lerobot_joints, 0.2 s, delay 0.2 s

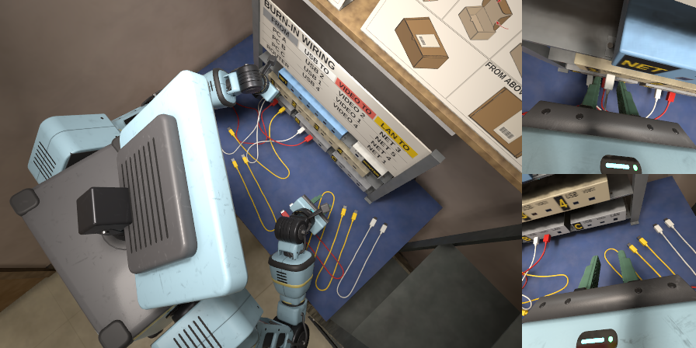R joints 24 33 -34 130 1 -83 45, 454 -203 144, 76 -1 -65, 1 -100 2, 33. L joints 53 22 -34 90 24 -86 31, 606 215 143, 51 0 -86, -1 -100 -1, 30. Torso joints 501. Base. Camera 168 -220 1166, 19 21 -96, 76 -65 0
{"right_j1.pos": 24.3, "right_j2.pos": 32.5, "right_j3.pos": -34.5, "right_j4.pos": 129.9, "right_j5.pos": 1.0, "right_j6.pos": -82.9, "right_j7.pos": 44.9, "right_grip.pos": 30, "left_j1.pos": 53.2, "left_j2.pos": 22.3, "left_j3.pos": -34.4, "left_j4.pos": 89.6, "left_j5.pos": 24.3, "left_j6.pos": -86.4, "left_j7.pos": 31.0, "left_grip.pos": 27, "t1.pos": 501.2, "forward.pos": 0.0, "left.pos": 0.0, "turn_left.pos": 0.0}

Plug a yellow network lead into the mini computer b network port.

{"right_j1.pos": 24.4, "right_j2.pos": 32.5, "right_j3.pos": -34.5, "right_j4.pos": 129.8, "right_j5.pos": 1.0, "right_j6.pos": -82.8, "right_j7.pos": 44.8, "right_grip.pos": 30, "left_j1.pos": 49.1, "left_j2.pos": 26.1, "left_j3.pos": -32.2, "left_j4.pos": 105.2, "left_j5.pos": 25.8, "left_j6.pos": -95.9, "left_j7.pos": 35.1, "left_grip.pos": 27, "t1.pos": 501.2, "forward.pos": 0.0, "left.pos": 0.0, "turn_left.pos": 0.0}
